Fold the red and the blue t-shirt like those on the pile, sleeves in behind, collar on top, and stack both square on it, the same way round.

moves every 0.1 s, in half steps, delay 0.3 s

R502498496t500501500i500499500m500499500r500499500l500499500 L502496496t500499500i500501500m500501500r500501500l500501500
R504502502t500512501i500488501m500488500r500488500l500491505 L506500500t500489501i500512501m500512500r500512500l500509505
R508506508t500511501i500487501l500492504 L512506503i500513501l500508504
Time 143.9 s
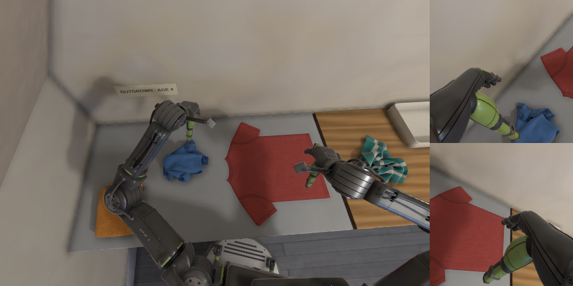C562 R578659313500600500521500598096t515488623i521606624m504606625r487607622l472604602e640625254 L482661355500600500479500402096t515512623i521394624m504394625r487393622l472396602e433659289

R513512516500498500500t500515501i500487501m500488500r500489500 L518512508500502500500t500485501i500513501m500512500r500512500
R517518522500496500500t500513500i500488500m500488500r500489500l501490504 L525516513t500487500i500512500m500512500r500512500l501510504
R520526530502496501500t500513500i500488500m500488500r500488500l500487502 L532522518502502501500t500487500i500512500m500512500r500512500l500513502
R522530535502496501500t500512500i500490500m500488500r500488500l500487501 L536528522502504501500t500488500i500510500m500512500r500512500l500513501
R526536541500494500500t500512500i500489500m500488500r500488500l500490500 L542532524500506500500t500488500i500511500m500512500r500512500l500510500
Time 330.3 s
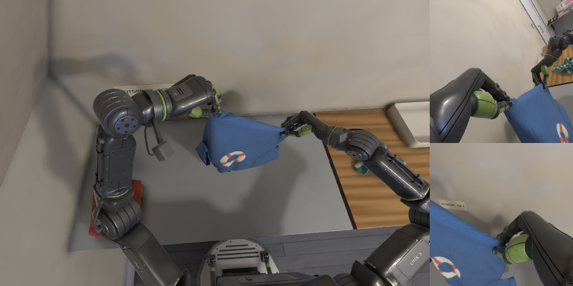C562 R560650345429570508487476596000t516535625i522550626m508549627r488547621l472549609e652650272 L501604329540587530430550449000t515461625i522450626m507451626r487453622l473451609e439638272

R455466551523494486500e443480539 L480508466500472500500
R449470550523494486500 L482508464500472500500
R444472546523494486500 L484508465499472502500
R442474541523494486500 L487506464499470502500
R440476536523494486500 L489506465500470500500
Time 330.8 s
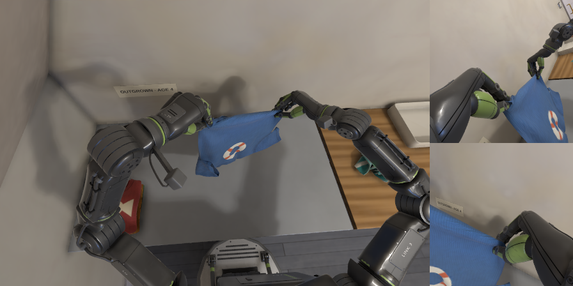C562 R553641359439577518477460589000t516535625i522550626m507549627r488547621l472549609e640644281 L495607322532586539446550433000t515461625i522450626m507452626r487453622l473451609e430639264

R442480526522496488500 L492506466500474500500
R446486516519496491500e451484514 L495506470499476502500
R446488510518498494500 L497504471499480502500
R445488507515500495500 L499504471500482500500
R441492506515500495500 L501504472500484500500
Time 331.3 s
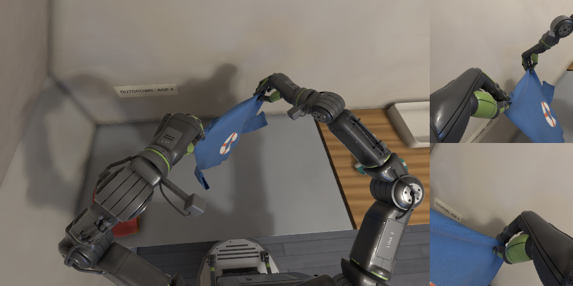C562 R538635370449580531465447578000t516535625i522550626m507549627r488547621l472549609e623640290 L491609313520586546466550421000t515461625i523450626m507452626r487453622l473451609e426638257

R439490505514498497500 L500504474500484500500
R438492504514498497500 L500504474500484500500
R436492503512500496500 L500502474499484502500
R435494501512500496500e443488502 L502502475499484502500
R435492499514498497500e444488498 L503502477500486500500
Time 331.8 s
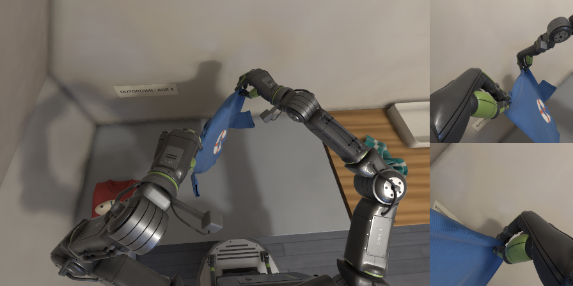C562 R522633373452578541461439569000t515535625i522550626m507549627r488547621l472549609e610637292 L490611307512586549480551416000t515461625i523450626m507452626r487453622l473451609e425635253

R441494497512498496500 L503502477500486500500
R445496497510500498500 L504502480499488502500
R451496497510500498500 L505500483499490502500
R458498498509500499500 L504500486500490500500e504488491
R464498498507500499500 L503500488500492500500
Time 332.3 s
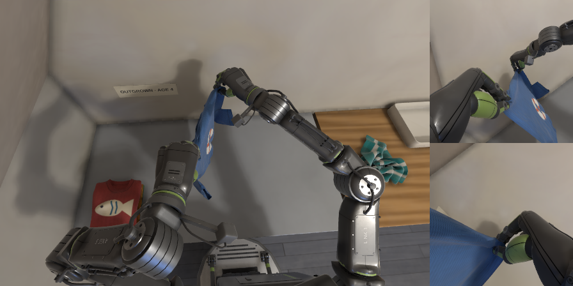C562 R504631374454574549458433561000t515536625i522550626m507549627r488547621l472549609e595635293 L489613301505586550492550414000t516461625i523450626m507452626r487453622l473451609e426632251

R468498498507500499500 L505498489500492500500
R476496496t504537482 L505498489
R482498497504500500500 L504498491500496500500e501490487
hold
R499498497
